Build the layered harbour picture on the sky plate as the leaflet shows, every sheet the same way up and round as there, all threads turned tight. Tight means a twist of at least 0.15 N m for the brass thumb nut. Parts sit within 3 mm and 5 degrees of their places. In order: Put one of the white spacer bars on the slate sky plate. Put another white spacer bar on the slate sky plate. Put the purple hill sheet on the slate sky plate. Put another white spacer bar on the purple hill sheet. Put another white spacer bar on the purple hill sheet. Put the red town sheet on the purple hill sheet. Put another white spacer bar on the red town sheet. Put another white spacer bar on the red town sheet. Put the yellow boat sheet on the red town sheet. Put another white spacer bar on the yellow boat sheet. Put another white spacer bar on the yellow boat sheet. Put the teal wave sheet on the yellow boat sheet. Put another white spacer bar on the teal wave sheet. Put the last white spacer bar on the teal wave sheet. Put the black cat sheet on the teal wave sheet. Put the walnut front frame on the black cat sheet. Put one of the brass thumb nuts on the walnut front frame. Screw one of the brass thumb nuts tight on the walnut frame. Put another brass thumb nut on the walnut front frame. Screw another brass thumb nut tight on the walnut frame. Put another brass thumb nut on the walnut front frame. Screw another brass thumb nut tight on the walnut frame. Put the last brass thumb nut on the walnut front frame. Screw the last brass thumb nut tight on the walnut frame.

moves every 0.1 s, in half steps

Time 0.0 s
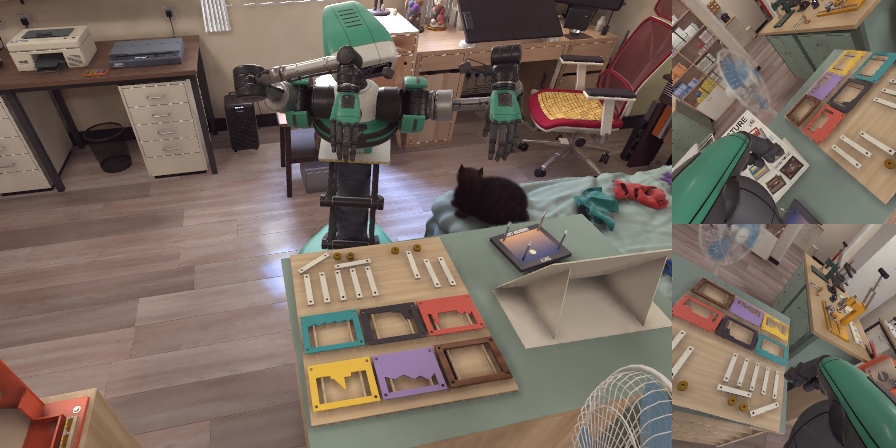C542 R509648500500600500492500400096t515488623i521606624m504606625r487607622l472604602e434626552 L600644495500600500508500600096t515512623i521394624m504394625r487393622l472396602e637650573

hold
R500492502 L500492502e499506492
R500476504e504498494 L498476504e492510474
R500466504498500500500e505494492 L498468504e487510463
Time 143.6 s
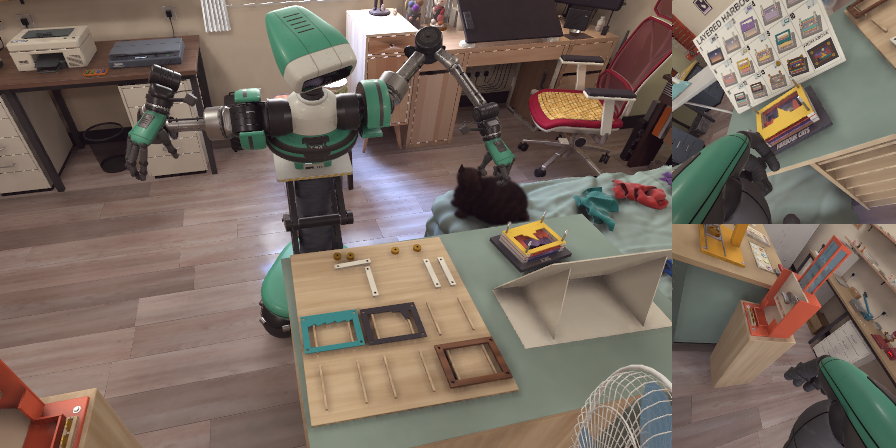C542 R380654485500600500451500413096t515488623i521606624m504606625r487607622l472604602e351663555 L626700533500600500450500587031t516485608i516421609m507456574r490460566l479461560e578623625

Lt502508512i501488514m499496523
Lt500518515i502479515m498474543
Lt497523511i504478509m499448544
Lt499518504i506490503m500448527
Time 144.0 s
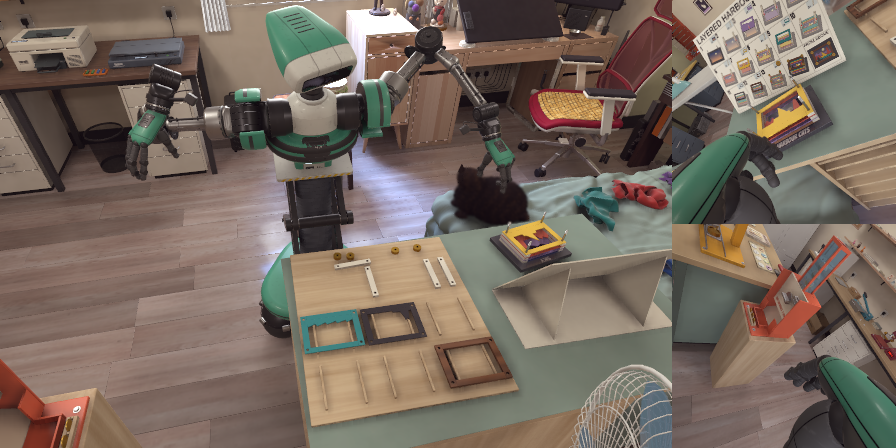C542 R381654485500600500451500413096t515488623i521606624m504606625r487607622l472604602e351663555 L626700533500600500450500587083t515506624i519396624m504421623r490460566l479461560e578623625

Lt500510500i506497501m503463508
Lt500504499i504498500m502482500
hold
hold
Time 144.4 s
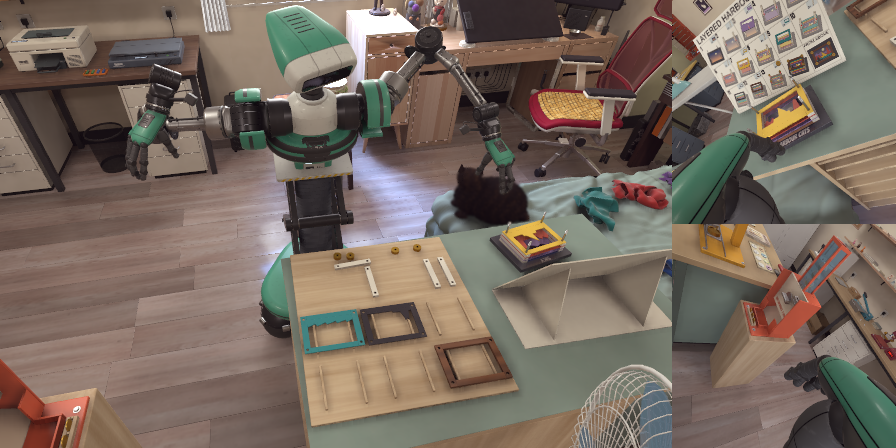C542 R381654485500600500451500413096t515488623i521606624m504606625r487607622l472604602e351663555 L626700533500600499450500587096t515512623i524394624m506394626r490460566l479461560e578623625

Le505518510
Le509538519
Le512550523
Le512552521
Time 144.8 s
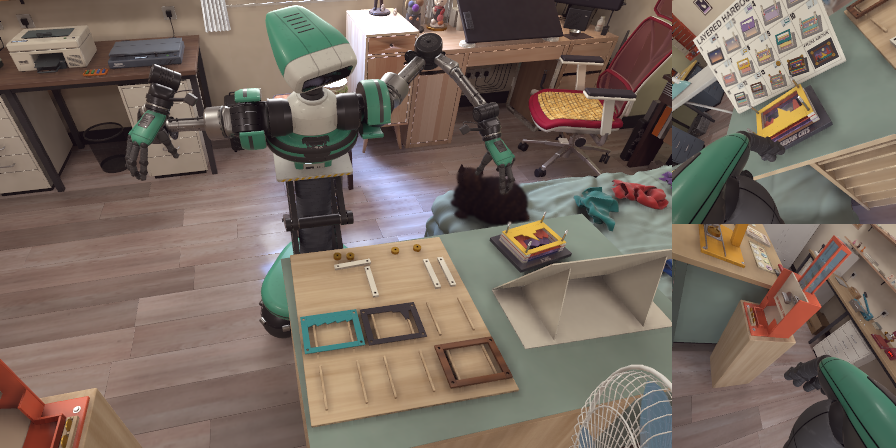C542 R381654485500600500451500413096t515488623i521606624m504606625r487607622l472604602e351663555 L626700533499600499450500586096t515513623i524394624m506394625r490460566l479461560e580629628

Le511552519
Le511554517
L500494498t500496501i500508501m500504500e509546511
L498484496t500490502i500513502m500510500e504526506
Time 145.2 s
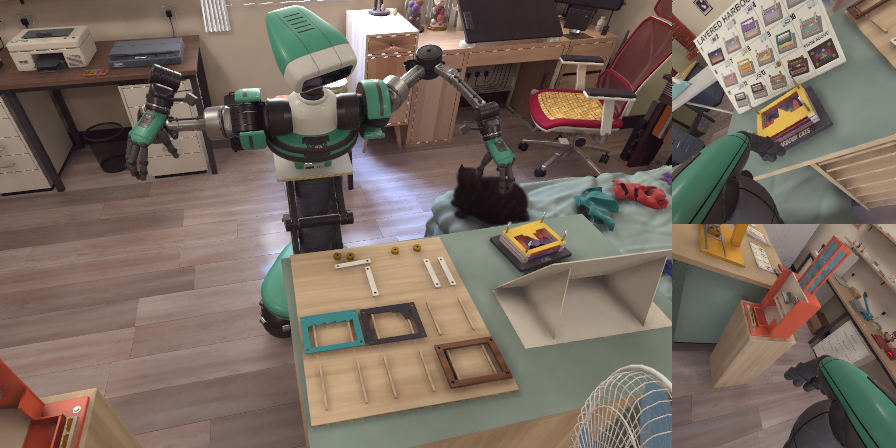C542 R381654485500600500451500413096t515488623i521606624m504606625r487607622l472604602e351663555 L626700533499600499450500586096t515510624i524399625m506396625r490460566l479461560e582640631

L491476487500502500500t500488501i500514501m500512500
L475474462500504500500t500487500i500512500m500511500
L457480433502504500500t500490500i500510500m500512500
L441490410500506500500t500489500i500510500m500512500
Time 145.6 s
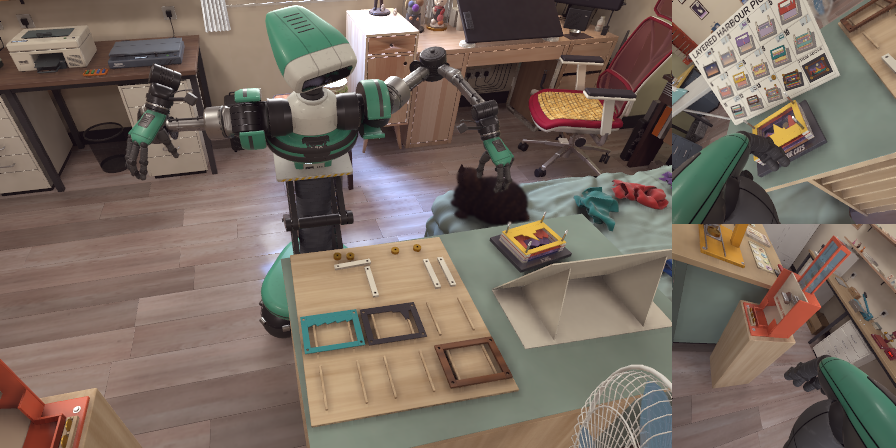C542 R381654486500600500451500413096t515488623i521606624m504606625r487607622l472604602e351663555 L620695523499600500452500588067t515495624i524415626m506412626r490460566l479461560e585640628

L434498396500508500500t500487500i500511500m500512500
L432498393500508498500t500488500i500511500m500512500
L430498393500508498500t500490500i500512500m500512500
L428498395500508500500t500491500i500506500m500512500
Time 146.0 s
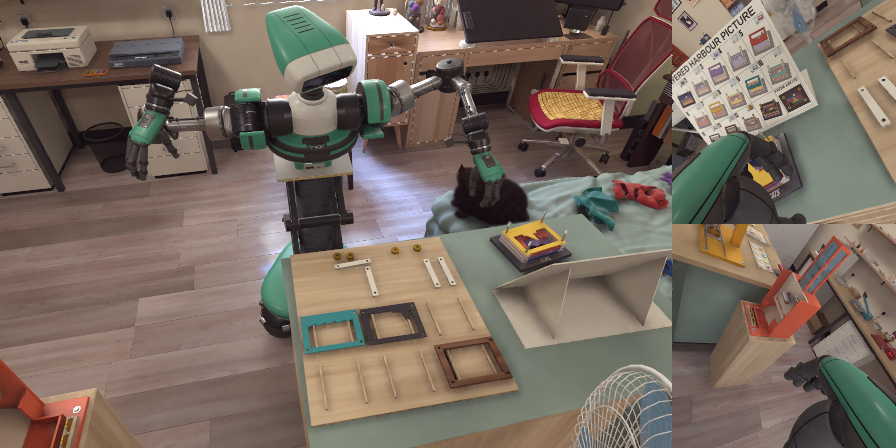C542 R381654485500600500451500413096t515488623i521606624m504606625r487607622l472604602e351663555 L606695501500600500457500590038t515481625i524429626m506427626r490460566l479461560e598644611

L423502399500508500500t500491500i500507500m500506500
L415506406498508500500t500497500m500505500
L408510416498508498500t500496500
L398514427500508498500t500496499i500503499m500504499
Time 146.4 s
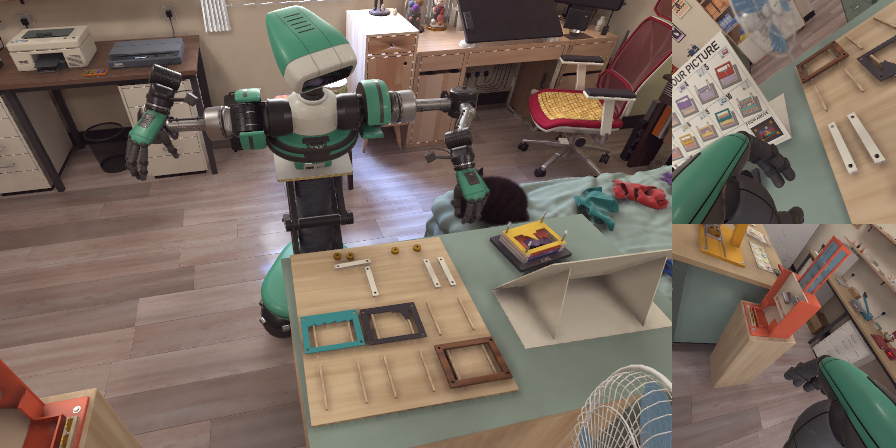C542 R381654485500600500451500413096t515488623i521606624m504606625r487607622l472604602e351663555 L588697482500600500462500593026t515475625i524434626m506433626r490460566l479461560e606658588

L391518438500508500500t500499500i500500499m500501500e498568390
L386522450498506500500t500499500e489556401
L383526462498506498500i500499500m500499500e481550407
L380530473500508500500e474548412
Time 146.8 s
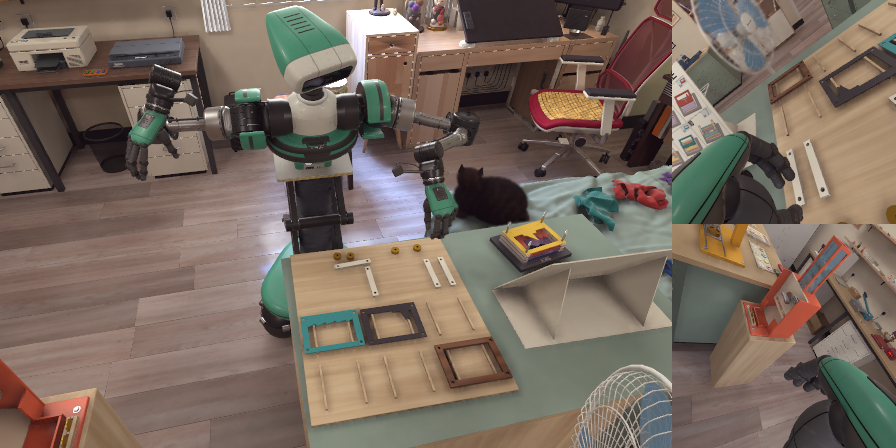C542 R381654485500600500451500413096t515488623i521606624m504606625r487607622l472604602e351663555 L564702472500600500467500594024t515473624i524434625m506434625r490460566l479461560e604671566

L378530479500508500500
L378532483500506500500
L379534485500506500500
L379532485500506500500
